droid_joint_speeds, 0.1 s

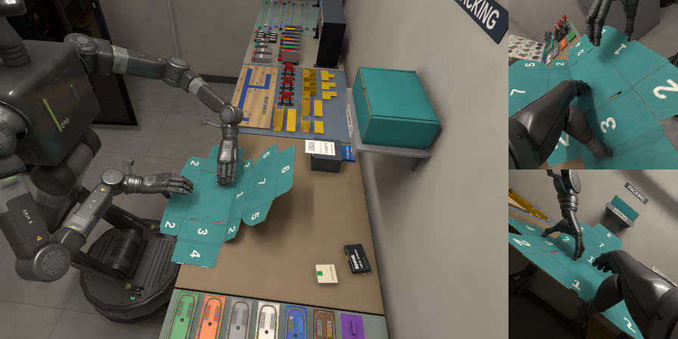R joints 21 31 -82 118 -51 -71 85, 360 -18 882, 63 13 -77, 75 16 64, 84, tips 15 -4 124, 21 96 125, 4 96 125, -12 97 122, -28 97 106. L joints 61 33 -77 70 104 -59 -67, 494 120 859, 1 -2 -100, 1 100 -2, 96, tips 16 23 117, 21 -116 119, 4 -116 119, -12 -116 116, -28 -113 96. Torso joints 371. Base. Camera 685 -681 1733, -7 69 -72, 99 12 2

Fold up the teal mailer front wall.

[0.08, -0.12, 0.20, 0.17, 0.24, -0.23, -0.28, 0.24, 0.000, 0.000, 0.000, 0.000, 0.000, 0.000, 0.000, 0.000, 0.000, 0.000, 0.000, 0.000, 0.000, 0.000, 0.000, 0.00, -0.01, 0.00, -0.01, 0.00, 0.00, -0.01, 0.00, 0.000, 0.000, 0.000, 0.000, 0.000, 0.000, 0.000, 0.000, 0.000, 0.000, 0.000, 0.000, 0.000, 0.000, 0.000, 0.000, 0.000, 0.000, 0.00]
